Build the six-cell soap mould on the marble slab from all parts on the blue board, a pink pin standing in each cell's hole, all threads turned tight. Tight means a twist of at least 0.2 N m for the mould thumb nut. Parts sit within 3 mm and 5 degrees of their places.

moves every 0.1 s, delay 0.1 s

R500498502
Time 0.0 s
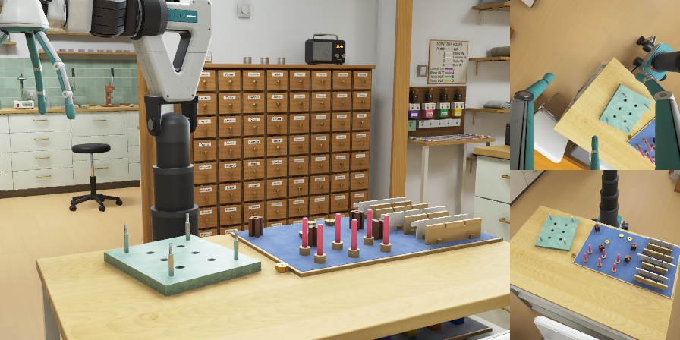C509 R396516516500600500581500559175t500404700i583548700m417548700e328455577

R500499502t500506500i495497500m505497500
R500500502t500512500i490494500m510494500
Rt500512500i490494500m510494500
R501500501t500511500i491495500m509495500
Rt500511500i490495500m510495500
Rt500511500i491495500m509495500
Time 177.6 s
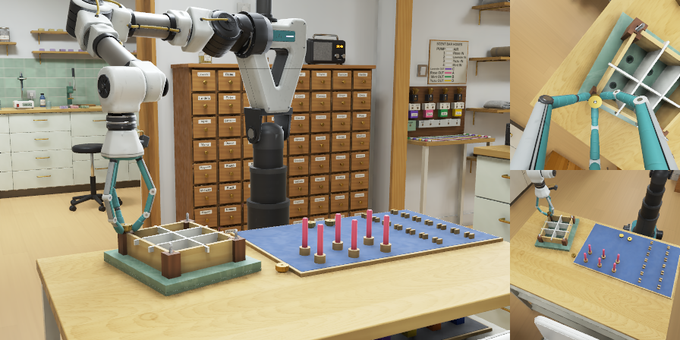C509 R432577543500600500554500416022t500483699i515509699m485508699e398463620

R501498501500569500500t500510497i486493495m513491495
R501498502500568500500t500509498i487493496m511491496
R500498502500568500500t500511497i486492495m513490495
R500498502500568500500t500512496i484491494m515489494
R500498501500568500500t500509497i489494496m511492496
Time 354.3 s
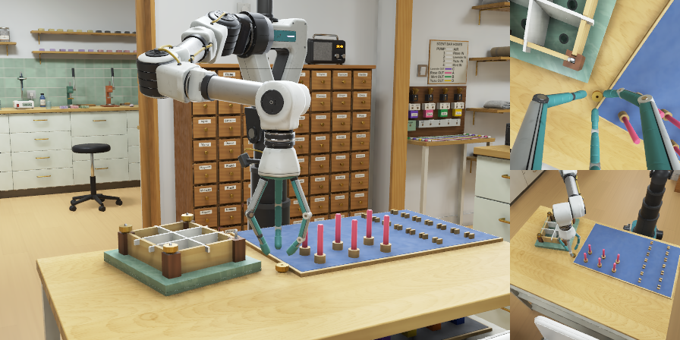C509 R512585529499600501588500548038t500474699i522513699m478512699e445497591

R500506502
hold
hold
hold
R500503501
R499508501
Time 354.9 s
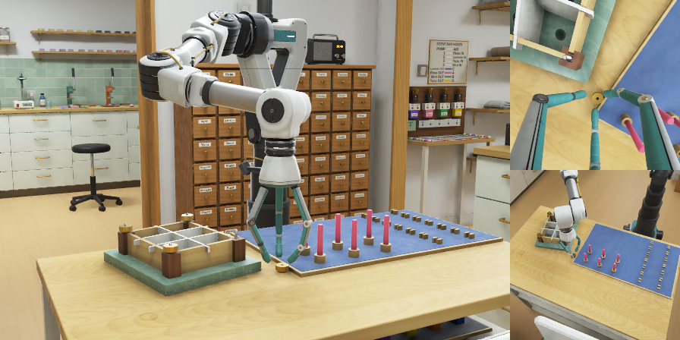C509 R512588529500600500588500548038t500474699i522513699m478512699e446499592

R500512501
R500511501
R500508501
hold
hold
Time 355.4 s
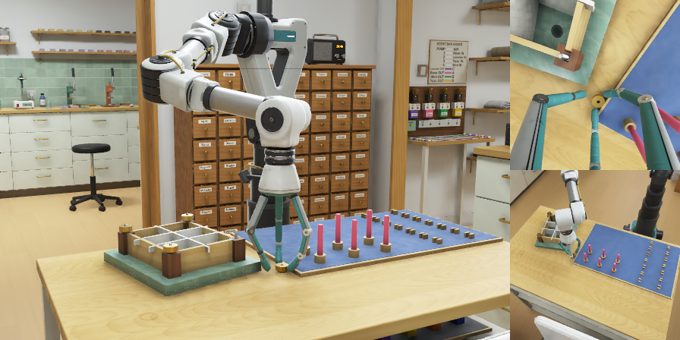C509 R512592528500600500588500548038t500474699i522513699m478512699e447500592

hold
R501499502
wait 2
Rt500505500i495497500m504498500
Rt500510500i490495500m509495500
Rt500500501i499499500m501499500
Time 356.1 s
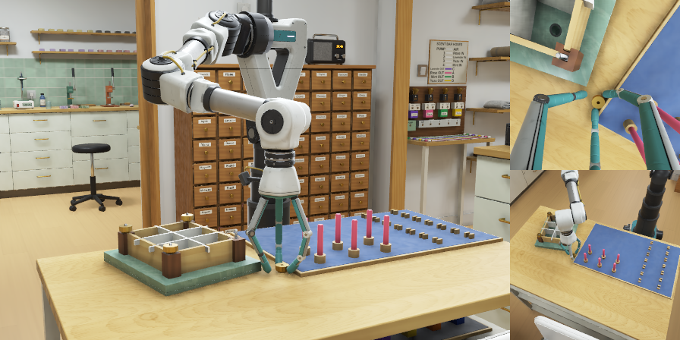C509 R512593528500600500588500548033t500477699i520511699m480511699e447501592

Rt500503499i494497498m506497498
Rt500506497i488494495m512494495
Rt500512496i483491494m517491494
hold
hold
